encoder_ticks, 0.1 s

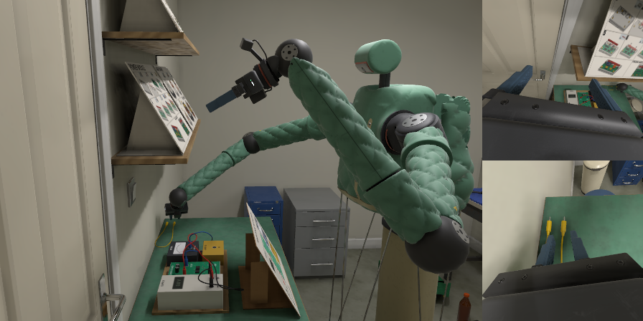R joints 61 56 -88 80 38 -87 -57, 799 -642 63, 4 -68 -73, -100 -6 1, 30. L joints 60 53 -19 119 -112 83 23, 767 338 723, 78 -37 -50, -40 -91 4, 110. Torso joints 849. Base. Camera 957 1260 793, -25 -94 -22, -97 26 0
2742,2682,1044,2955,2480,1062,1402,30,2726,2656,1830,3397,778,2988,2309,110,849,0,0,2048

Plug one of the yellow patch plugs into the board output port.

2745,2676,1024,2939,2465,1076,1411,30,2727,2655,1830,3397,779,2989,2309,110,848,0,0,2048
